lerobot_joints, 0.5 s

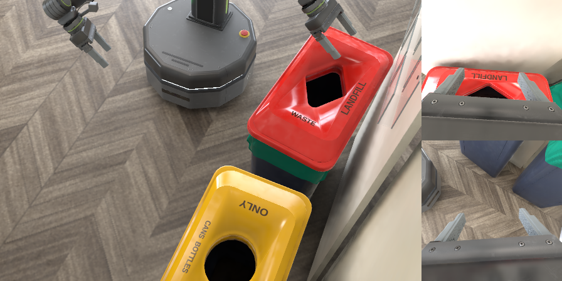R joints 42 5 77 49 -107 81, 595 -62 672, -3 63 -77, 83 45 33, 100. L joints 2 90 118 39 -107 101, 397 629 848, 12 79 -60, 99 -16 0, 99. Torso joints 462. Camera 1461 661 1867, -50 -20 -84, -40 91 2
{"right_j1.pos": 42.0, "right_j2.pos": 5.0, "right_j3.pos": 77.3, "right_j4.pos": 49.3, "right_j5.pos": -106.9, "right_j6.pos": 81.5, "right_grip.pos": 91, "left_j1.pos": 2.4, "left_j2.pos": 90.2, "left_j3.pos": 118.2, "left_j4.pos": 39.0, "left_j5.pos": -107.1, "left_j6.pos": 100.6, "left_grip.pos": 90, "t1.pos": 462.4}

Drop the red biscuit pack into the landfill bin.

{"right_j1.pos": 42.0, "right_j2.pos": 5.0, "right_j3.pos": 77.3, "right_j4.pos": 49.3, "right_j5.pos": -106.9, "right_j6.pos": 81.4, "right_grip.pos": 91, "left_j1.pos": 2.8, "left_j2.pos": 92.9, "left_j3.pos": 118.1, "left_j4.pos": 41.9, "left_j5.pos": -106.5, "left_j6.pos": 101.4, "left_grip.pos": 90, "t1.pos": 462.4}
